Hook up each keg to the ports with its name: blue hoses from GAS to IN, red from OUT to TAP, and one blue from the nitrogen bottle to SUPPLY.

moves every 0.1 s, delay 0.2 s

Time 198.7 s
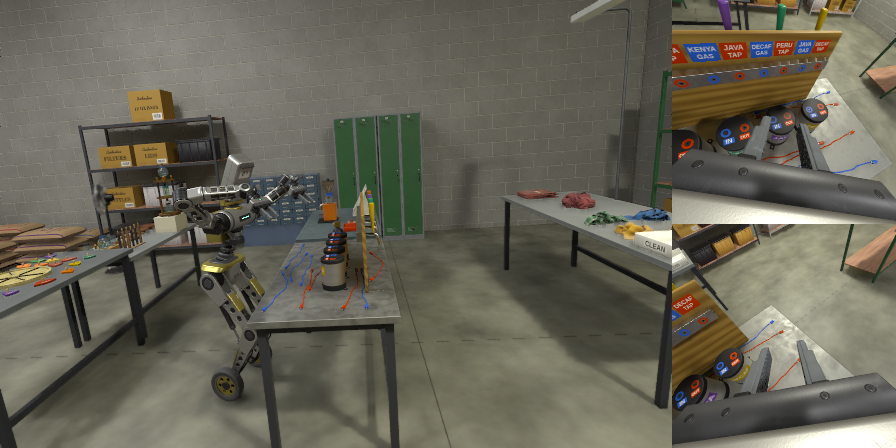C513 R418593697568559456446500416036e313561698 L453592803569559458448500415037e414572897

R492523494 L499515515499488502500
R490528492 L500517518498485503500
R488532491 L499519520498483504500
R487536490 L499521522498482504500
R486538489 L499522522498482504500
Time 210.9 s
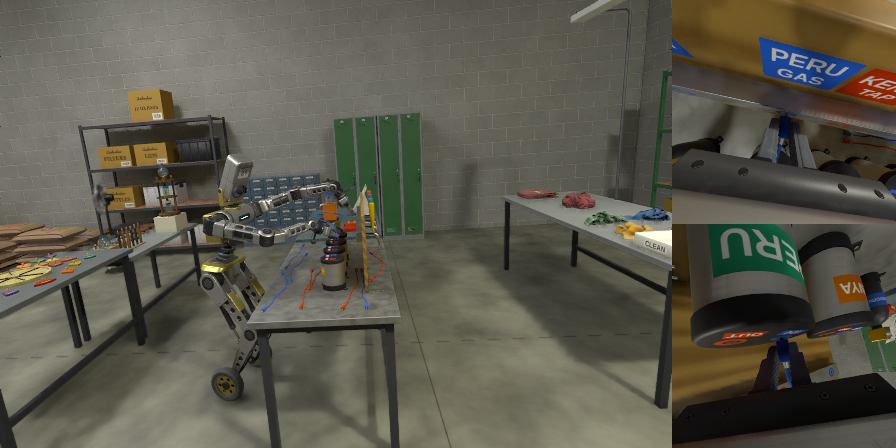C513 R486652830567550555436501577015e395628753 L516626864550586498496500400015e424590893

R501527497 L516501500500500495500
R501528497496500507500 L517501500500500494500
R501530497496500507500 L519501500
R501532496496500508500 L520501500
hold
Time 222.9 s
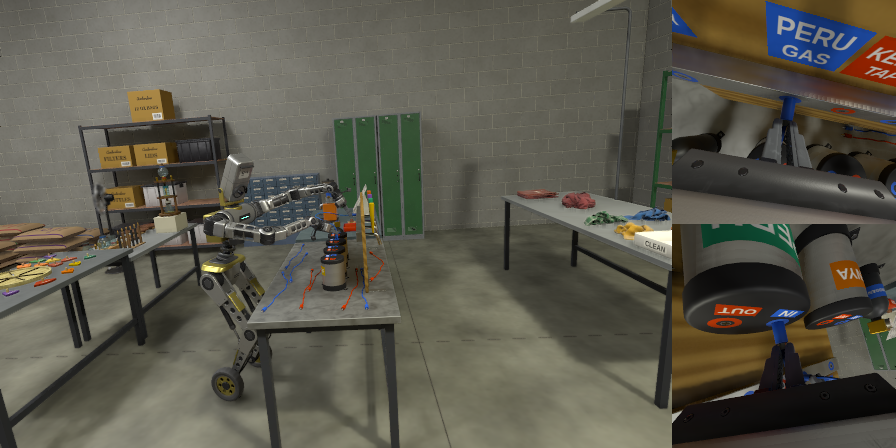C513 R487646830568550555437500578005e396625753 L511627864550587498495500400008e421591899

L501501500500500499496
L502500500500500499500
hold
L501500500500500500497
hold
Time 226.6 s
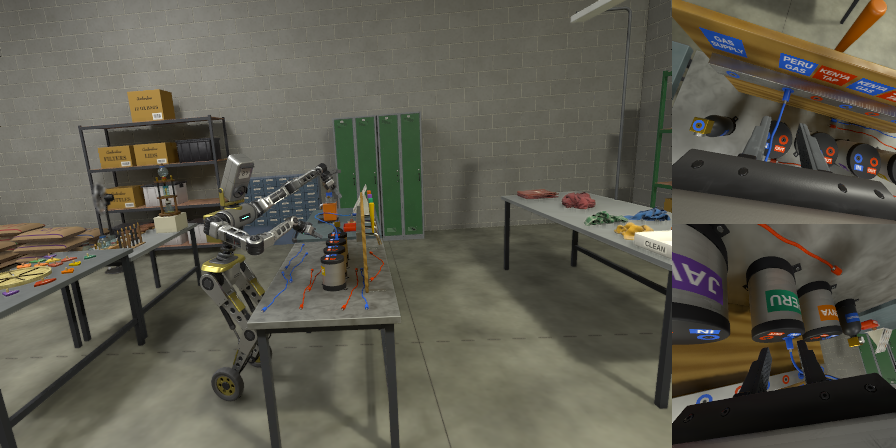C513 R460646803561561551433506574036e385626718 L491595866551586502505500400037e412579905

R492510459485493508500 L451501505500482501500
R493510458485493508500 L451502504500482501500
R494510457485493508500 L451504503500482501500e489499511
R494509458485493508500 L452508499500482501500e487492508
R493509458485493508500 L454514493500482501500e487486504
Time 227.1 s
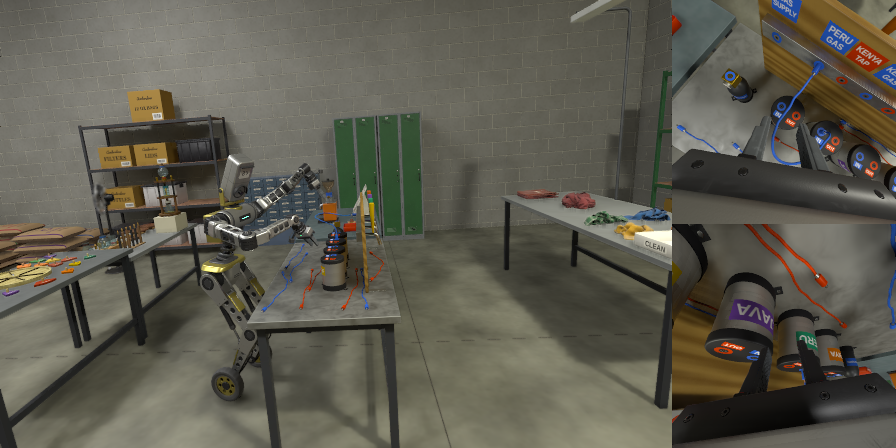C513 R456651779544582537422515560036e381618709 L464595868547586519538500407037e405579913

R493509457485493508500 L458521487500482501500e491482497
R494509457485493508500 L466528481500482501500e500482489
R494509457486494508500 L476533475500482501500e510485480
R494509457486494507500 L486536472499482501500e519490472
R494509457485493507500 L493536470499482501500e524494467
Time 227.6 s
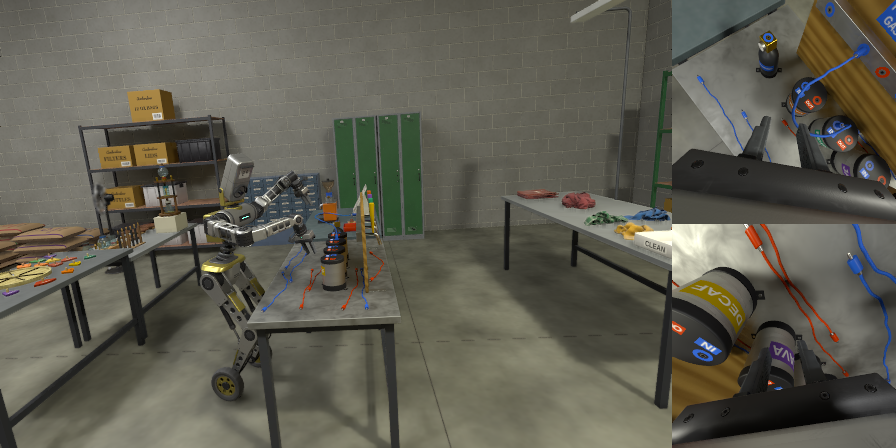C513 R453656758529594519413518546036e379613706 L445605861539586532564500423037e401572912

R494508457485493508500 L497536469499482500500
R494508457485493508500 L500537469500482500500
R494507456485493507500 L502537468500483500500
R494507457485493507500 L502536468499483500500
R494507457485493508500 L501535469499482500500
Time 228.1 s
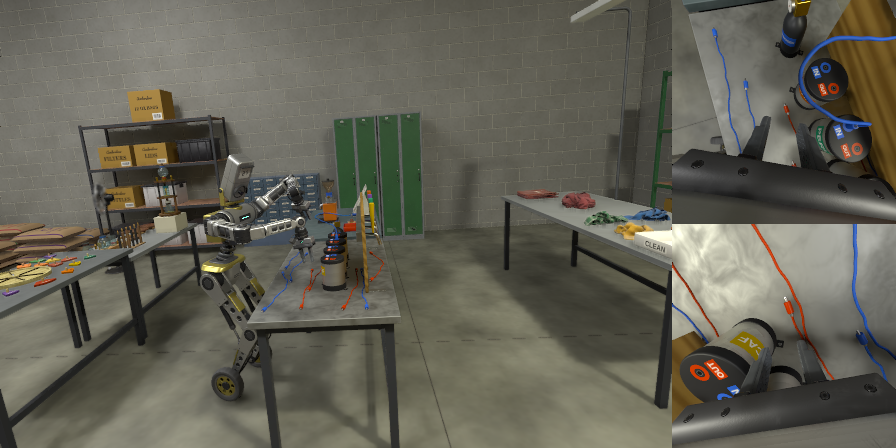C513 R449660734515599495405516529036e377610704 L443626844526586544586500449037e414569893

R494507457485494508500 L501536469499482500500
R494507457485494507500 L501536469499483500500
R494506456485493507500 L501537468499484500500e512518459
R494506455485493508500 L501537468500485500500
R494508453487494507500 L501538468500488500500
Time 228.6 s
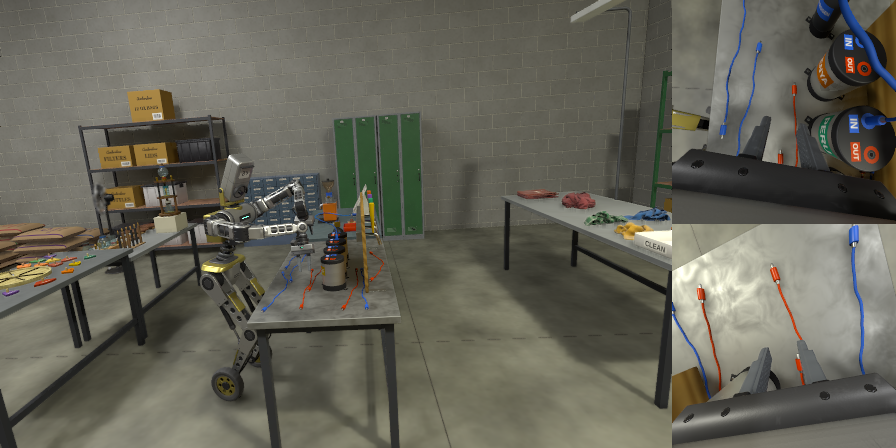C513 R446665707503594465401507511036e377608703 L444648824508587549599500484037e427578865

R495512451490495505500 L502540469499492499500
R495515452493497503500 L503540472499496499500
R495518458 L503538476
R496521467 L502535482500500500500
R497523476 L501531488
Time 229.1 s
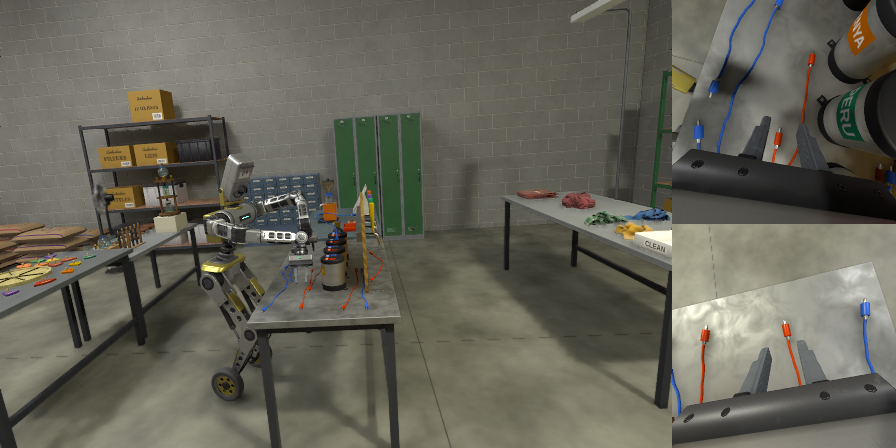C513 R444671683498587450400500503036e375609702 L445668810501586550600500498037e430590848

R498522485 L501526493
R500518494 L500519496
R500512499 L500512499
R500505500 L500505500
hold
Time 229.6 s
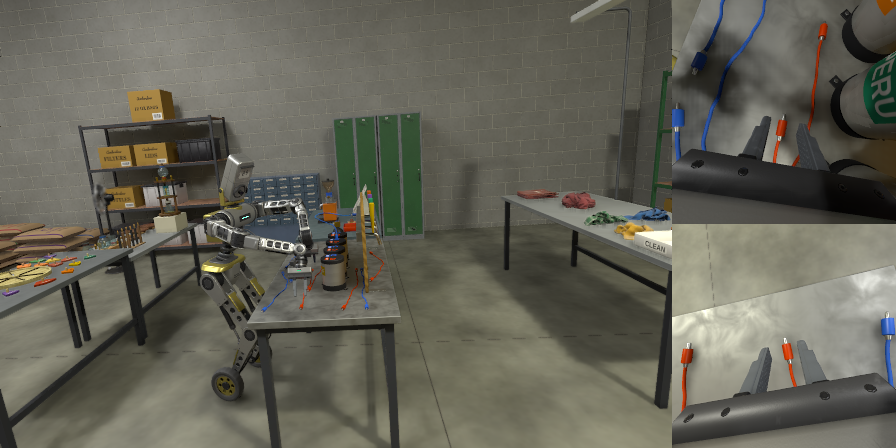C513 R443682674499587450400500503036e374615701 L446682804501586550600500498037e429601839

L500500500
hold
R500503500 L501503500
R500510500 L501510500
R500517501 L501516499499499500500
R500520501500499500500 L501519499
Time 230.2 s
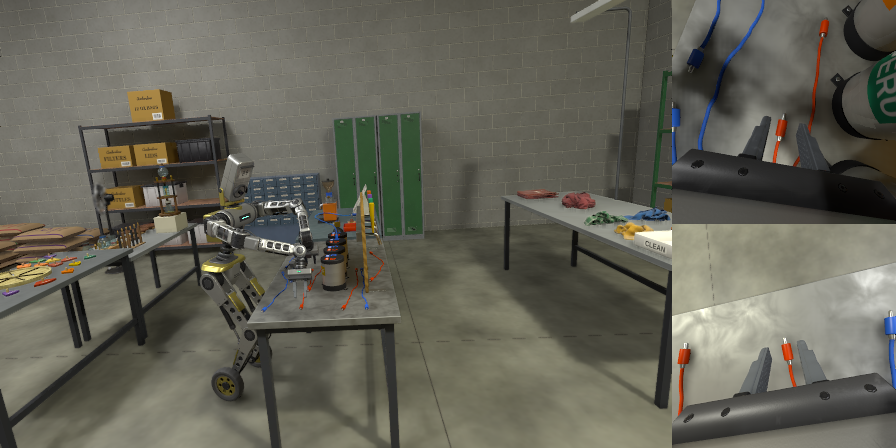C513 R443684674499587450400500503036e375617702 L446685805501586550600500498037e429604839

R500519501 L501519500
R500516500 L500516500
R500512500 L500512500
R500508500 L500509500
R500505500 L500505500
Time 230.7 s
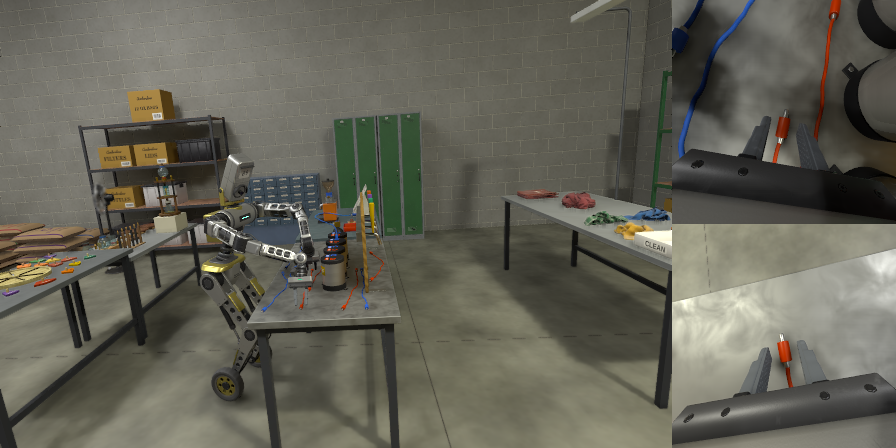C513 R443694674499587450400500502036e376621704 L446694804501587550600500499037e429610837

R500503500 L500502500
hold
hold
R500500500500500500464 L500500500500500500464
hold
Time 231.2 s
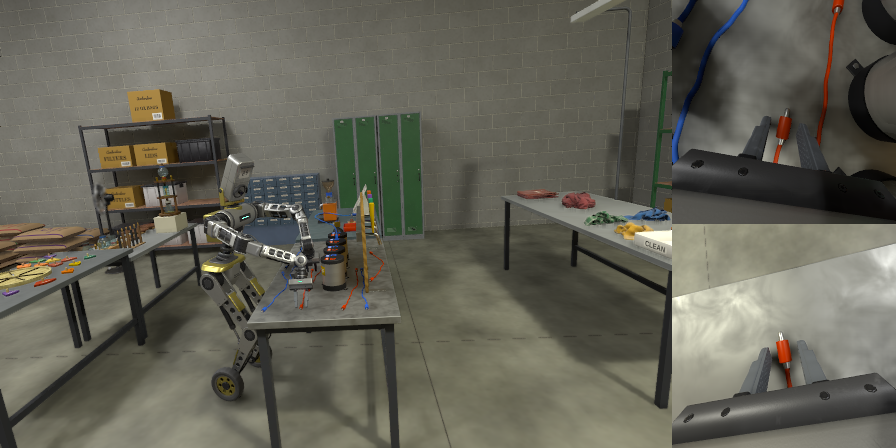C513 R443695674499587450400500502036e376622705 L446695804501587549600500499037e428611837

hold
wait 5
L501500499
hold
hold
hold
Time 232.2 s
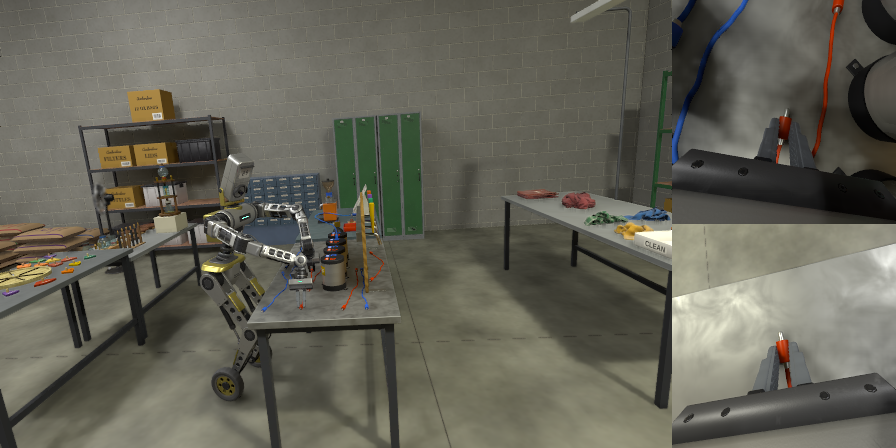C513 R443695674499587450400500502015e376622705 L446695804501587550600500499015e428611837

R500493500 L500493500
R500484501 L500486500
R500476503 L499478501
R500470505 L498472501
R500463509503501500500 L499464502500503500500e501472506
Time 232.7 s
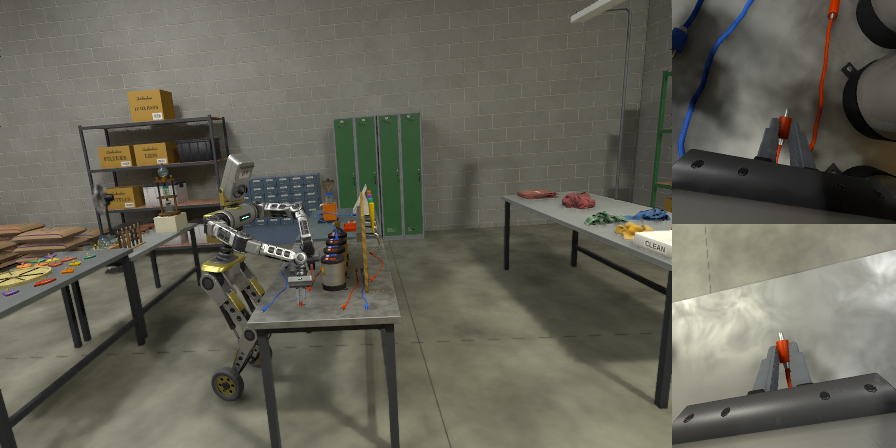C513 R443689675499587450400500502015e375619703 L446690804501587549600500499015e429607838

R501458514506502498500 L499460503501507500500e500470508
R501458517510504496500 L498460503501512501500e499470511
R501461519515505495500 L499463502500516501500
R501465520517506494500 L499466502500517500500
R502467521517506494500 L499468502500517500500
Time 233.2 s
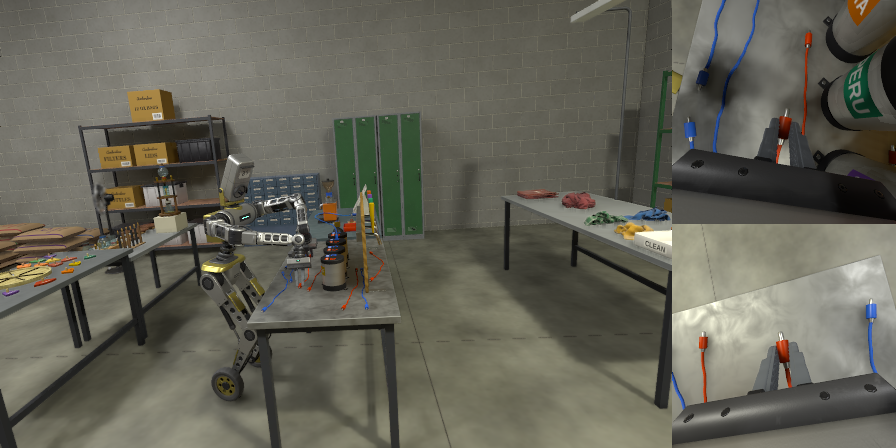C513 R443669681501592461400504506015e372610699 L445671805508587549599500485015e429594842

R504469524517505494500 L499468502500518500500
R505472526517505494500 L499468501500518500500
R507475530517506494500 L500468501500517500500
R509478533516506494500 L502468502500517500500
R511482536516505494500 L505469502500517500500
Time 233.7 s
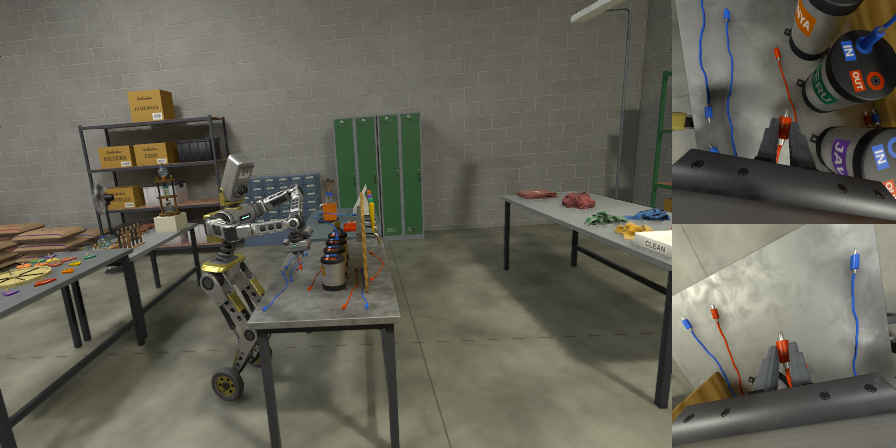C513 R445652695509599492402511519015e368604696 L445653806524587543588500452015e427581849

R512486537517505494500 L508469501500517500500
R512490538517506494500 L513471501500517500500
R513493539517506494500e501505501 L517473501500517500500
R514495539517505494500e501507500 L523477501500517500500
R515496539517505494500e501508501 L527482501500518500500
